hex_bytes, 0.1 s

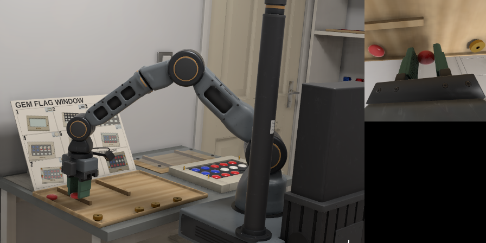R -262 507 1528, 0 100 -1, 79 0 -61, 31. Base. Camera 561, 1 18 98, 100 -7 0

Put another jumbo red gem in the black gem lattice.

8FB8367A880180B80DB8E800800800
